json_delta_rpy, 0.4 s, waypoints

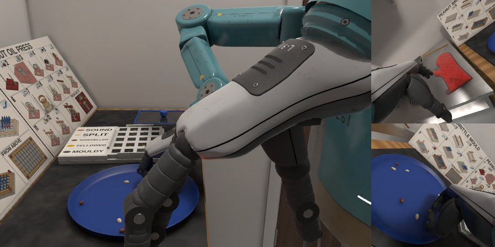R 434 -200 16, 5 -2 -100, 96 -29 5, 4, tips 18 33 106, 18 60 108, 7 43 74. L 446 244 237, 0 0 -100, -100 0 0, 96, tips 15 12 123, 21 -106 124, 4 -106 125. Base. Camera 517 422 391, -20 -91 -35, -98 21 0

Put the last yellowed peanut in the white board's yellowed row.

{"right": {"position": {"x": 0.3, "y": 0.0, "z": -4.1}, "rotation": {"roll": 0.1, "pitch": -0.1, "yaw": 0.0}, "grip": 0.03, "thumb": {"thumb_x": 0.0, "thumb_y": 1.1, "thumb_z": 0.0}, "index": {"index_x": 0.0, "index_y": -1.6, "index_z": -0.6}, "middle": {"middle_x": 0.0, "middle_y": 0.3, "middle_z": -0.4}}, "left": {"position": {"x": -0.1, "y": -0.1, "z": 0.2}}, "base": {"forward": -0.2, "left": -0.2, "turn_left": 0.0}}
